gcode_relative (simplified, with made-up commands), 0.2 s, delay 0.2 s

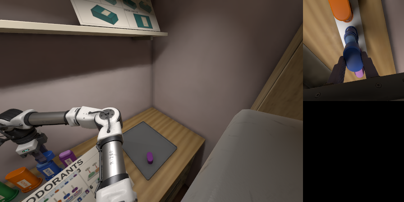R 803 132 178, 0 0 -100, 99 -15 0, 35. Base. Head -42 31. Camera 237 -60 654, 64 -58 -51, -67 -74 0

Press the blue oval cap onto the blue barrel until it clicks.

G91 G1 X-0.2 Y0.3 Z0.0 A0.0 B-0.4 C-0.1 S24.7
